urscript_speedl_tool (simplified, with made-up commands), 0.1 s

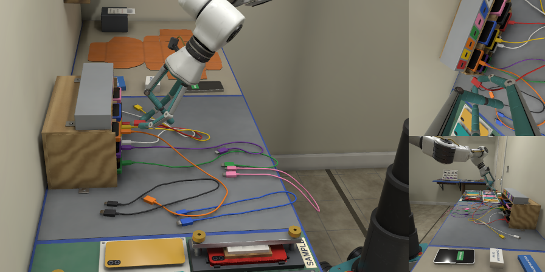R -112 569 1034, -57 82 0, 82 57 0, 39, tips 0 53 155, 12 2 199, -12 2 199. Base. Camera 1596, 3 50 86, 100 -5 0

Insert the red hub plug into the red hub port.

speedl(in_tool([0.033, -0.040, 0.025, -0.13, -0.13, -0.16]), a=5)
rq_move(220)
set_thumb([0.000, 0.000, 0.000])
set_index([0.000, 0.000, 0.000])
set_middle([0.000, 0.000, 0.000])
set_base([0.000, 0.000, 0.00])
